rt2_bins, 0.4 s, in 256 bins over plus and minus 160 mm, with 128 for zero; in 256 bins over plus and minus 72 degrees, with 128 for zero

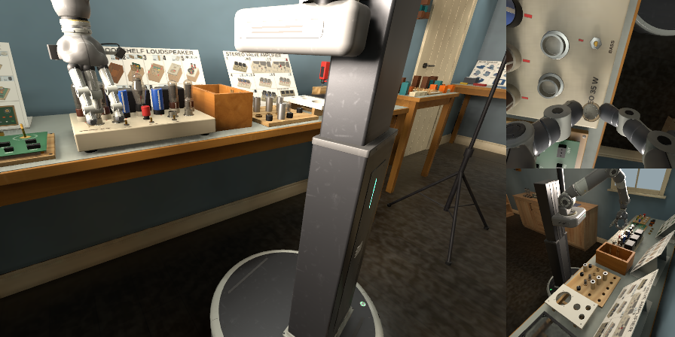R 472 355 934, 0 0 -100, -99 13 0, 17, tips 0 -21 176, 30 102 173, 0 19 178, -30 102 173. Base. Camera -289 625 1086, 57 -71 -41, -77 -64 4

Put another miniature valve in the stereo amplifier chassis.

0 128 128 124 128 128 131 253 128 128 128 128 128 128 128 128 128 128 128 128 128 128 128
